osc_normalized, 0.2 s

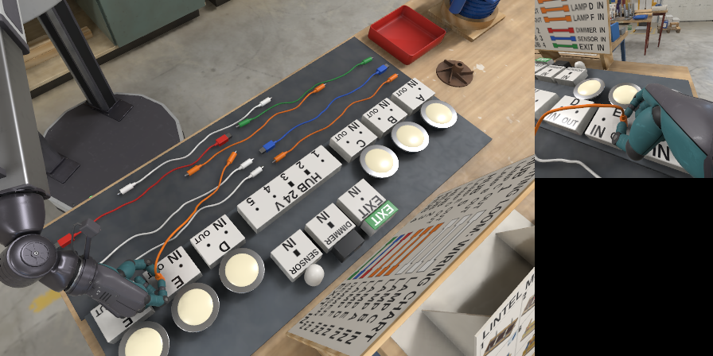R 727 -409 50, 15 62 -77, 91 -39 -13, 0, tips 19 35 104, 19 59 103, 7 33 72, -8 29 64, -18 30 58. Base. Camera 984 -482 769, -22 44 -87, 89 46 1

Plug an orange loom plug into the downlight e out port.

[0.000, 0.000, 0.000, 0.000, 0.000, 0.000, 1.00, -0.001, -0.022, 0.005, -0.002, 0.023, 0.005, 0.000, 0.000, 0.000, 0.000, 0.000, 0.000, 0.000, 0.000, 0.000, 0.000, 0.000, 0.000]
